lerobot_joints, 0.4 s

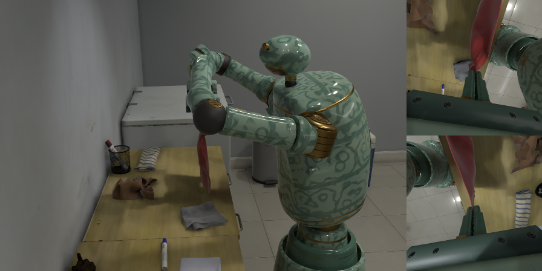R joints 129 50 -84 121 162 -128 32, 422 -198 1018, 0 0 -100, 100 -1 0, 2. L joints 120 13 -75 103 156 -131 51, 426 5 1014, -1 1 -100, -100 1 1, 2. Torso joints 184. Base. Camera 476 1404 1482, -3 -94 -33, -100 4 -3
{"right_j1.pos": 129.4, "right_j2.pos": 49.5, "right_j3.pos": -83.7, "right_j4.pos": 120.7, "right_j5.pos": 161.8, "right_j6.pos": -128.3, "right_j7.pos": 31.7, "right_grip.pos": 2, "left_j1.pos": 120.3, "left_j2.pos": 12.7, "left_j3.pos": -75.4, "left_j4.pos": 102.5, "left_j5.pos": 156.3, "left_j6.pos": -131.1, "left_j7.pos": 51.2, "left_grip.pos": 2, "t1.pos": 184.4, "forward.pos": 0.0, "left.pos": 0.0, "turn_left.pos": 0.0}

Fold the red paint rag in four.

{"right_j1.pos": 129.2, "right_j2.pos": 50.4, "right_j3.pos": -83.6, "right_j4.pos": 121.8, "right_j5.pos": 161.6, "right_j6.pos": -128.1, "right_j7.pos": 31.5, "right_grip.pos": 2, "left_j1.pos": 120.1, "left_j2.pos": 13.4, "left_j3.pos": -75.4, "left_j4.pos": 103.8, "left_j5.pos": 156.1, "left_j6.pos": -130.7, "left_j7.pos": 51.4, "left_grip.pos": 1, "t1.pos": 184.4, "forward.pos": 0.0, "left.pos": 0.2, "turn_left.pos": 0.0}
